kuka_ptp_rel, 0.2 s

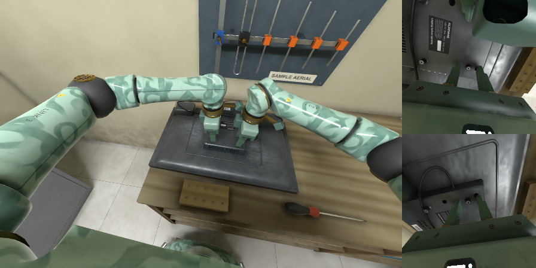R joints 82 22 -80 87 -138 104 120, 533 -65 799, -1 10 -99, -100 -2 1, 35. L joints 90 17 -91 84 109 -94 6, 533 33 803, 0 -10 -100, -100 -2 1, 35. Torso joints 236. Base. Head 11 53. Camera 184 15 1262, 59 12 -80, 20 -98 0

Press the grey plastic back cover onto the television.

R: PTP_REL {A1 2.65, A2 4.26, A3 0.68, A4 6.44, A5 1.31, A6 3.52, A7 0.50}
L: PTP_REL {A1 3.33, A2 4.25, A3 2.32, A4 5.26, A5 4.87, A6 -1.52, A7 1.06}
L: GRIP(43.4)
